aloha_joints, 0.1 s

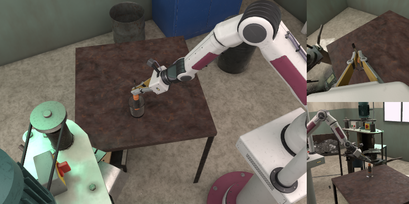R joints -36 44 107 -31 -21 20, 548 453 168, 47 58 -67, 77 -64 -1, 5. Camera -163 711 1107, 53 -26 -81, -44 -90 -1
[-0.634, 0.770, 1.876, -0.546, -0.372, 0.354, 0.03]

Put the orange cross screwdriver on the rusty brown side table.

[-0.634, 0.665, 1.873, -0.736, -0.286, 0.553, 0.00]
